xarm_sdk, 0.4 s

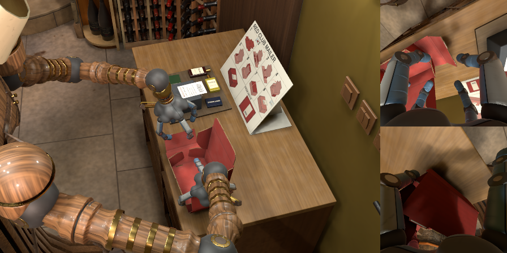R 608 -98 855, 4 29 -96, -99 13 0, 158, tips 0 -88 179, 142 0 161, 0 89 179, -142 0 162. L 620 187 938, 26 -6 -96, -22 97 -12, 93, tips 0 56 179, 57 0 179, 0 -57 179, -57 0 179. Base. Camera 224 -901 2329, 24 59 -77, 93 -38 0
right.set_servo_cartesian([607.9, -98.3, 855.3, 180.0, 17.0, -97.5])
right.set_gripper_position(688)
right.move_thumb(0.0, -88.4, 179.1)
right.move_index(141.9, 0.2, 161.3)
right.move_middle(0.4, 89.3, 178.9)
right.move_ring(-141.6, -0.1, 161.5)
left.set_servo_cartesian([620.5, 186.7, 938.4, -172.9, 13.7, -165.5])
left.set_gripper_position(407)
left.move_thumb(0.0, 56.2, 179.2)
left.move_index(56.7, 0.1, 179.0)
left.move_middle(-0.2, -56.8, 179.0)
left.move_ring(-57.0, 0.2, 178.9)
base.move(0.0, 0.0, 0.0)

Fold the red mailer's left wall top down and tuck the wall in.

right.set_servo_cartesian([608.1, -98.2, 855.2, 180.1, 17.0, -97.5])
right.set_gripper_position(678)
right.move_thumb(0.0, -86.8, 179.4)
right.move_index(144.2, 0.2, 159.2)
right.move_middle(0.1, 87.6, 179.1)
right.move_ring(-143.9, -0.1, 159.4)
left.set_servo_cartesian([620.2, 190.0, 924.2, -168.2, 2.1, -153.4])
left.move_thumb(0.0, 56.3, 179.2)
left.move_index(56.8, 0.1, 178.9)
left.move_middle(-0.2, -56.9, 179.0)
base.move(0.0, 0.1, 0.0)
